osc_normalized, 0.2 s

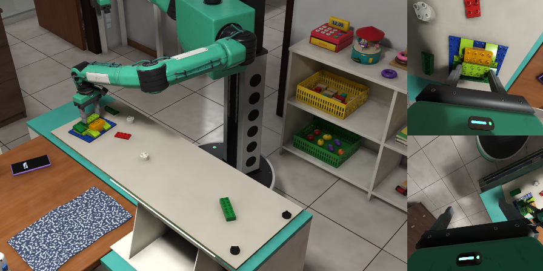R 404 -374 324, -1 0 -100, 0 100 0, 110. L 627 -39 74, 0 1 -100, 92 40 0, 63. Base. Camera 1081 1679 1224, -40 -70 -59, -86 51 -1

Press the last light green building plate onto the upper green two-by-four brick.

[0.000, 0.000, 0.000, 0.000, 0.000, 0.000, -1.00, 0.012, -0.002, -0.021, 0.000, 0.000, 0.000, 0.04, 0.000, 0.000, 0.000]
